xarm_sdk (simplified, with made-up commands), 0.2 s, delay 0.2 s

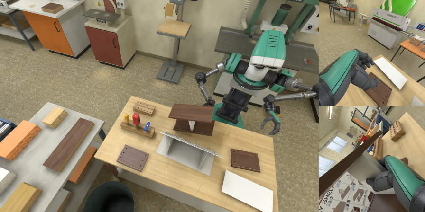R 729 -279 169, 99 14 2, 15 -97 -17, 9, tips 18 36 123, 21 61 125, 6 59 125, -12 57 121, -26 55 109. L 624 194 275, 80 -14 -59, -24 -97 -9, 42, tips 15 -18 124, 21 -75 126, 3 -75 125, -13 -76 122, -28 -78 109. Base. Camera 1454 -170 1209, -53 -30 -80, -52 85 3
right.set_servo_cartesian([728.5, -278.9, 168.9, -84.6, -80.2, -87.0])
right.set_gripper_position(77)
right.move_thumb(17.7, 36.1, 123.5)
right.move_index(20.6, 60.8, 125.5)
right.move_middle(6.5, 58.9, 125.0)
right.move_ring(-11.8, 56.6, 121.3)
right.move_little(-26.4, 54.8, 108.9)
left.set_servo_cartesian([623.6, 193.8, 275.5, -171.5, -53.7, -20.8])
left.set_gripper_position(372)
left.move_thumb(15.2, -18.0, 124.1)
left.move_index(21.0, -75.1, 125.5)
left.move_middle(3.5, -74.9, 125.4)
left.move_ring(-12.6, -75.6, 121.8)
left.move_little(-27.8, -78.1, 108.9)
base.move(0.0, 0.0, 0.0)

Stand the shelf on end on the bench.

right.set_servo_cartesian([731.6, -311.6, 201.5, -86.8, -65.9, -84.5])
right.set_gripper_position(0)
right.move_thumb(19.7, 82.1, 94.5)
right.move_index(19.4, 30.1, 110.1)
right.move_middle(4.5, 41.9, 116.0)
right.move_ring(-11.2, 50.8, 119.1)
right.move_little(-24.4, 52.8, 108.0)
left.set_servo_cartesian([622.3, 194.6, 276.2, -171.5, -53.8, -20.8])
left.set_gripper_position(376)
left.move_thumb(15.3, -17.3, 124.3)
left.move_index(20.9, -75.5, 125.5)
left.move_middle(3.9, -75.7, 125.7)
left.move_ring(-12.6, -74.9, 121.5)
left.move_little(-27.9, -77.5, 109.4)
base.move(-0.1, 0.2, 0.0)
